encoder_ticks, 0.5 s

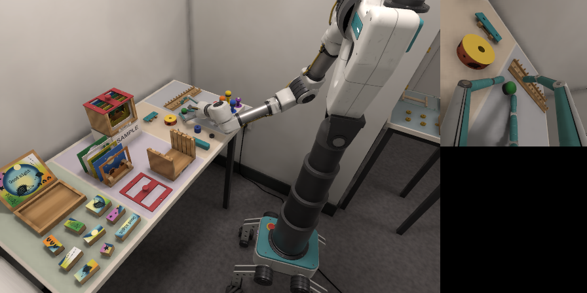R joints 8 21 -36 74 -50 -53 160, 641 -332 825, 78 -46 -43, -28 -86 43, 49, tips 0 -31 200, 26 15 199, -27 16 200. Torso joints 513. Base. Camera 216 709 1595, 16 -72 -68, -97 -25 4
2135,2291,1638,2892,1477,1441,3865,49,0,-31,200,26,15,199,-27,16,200,513,0,0,2048

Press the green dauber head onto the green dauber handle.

2118,2302,1637,2953,1497,1408,3832,49,0,-31,200,26,15,199,-27,15,200,513,0,0,2048
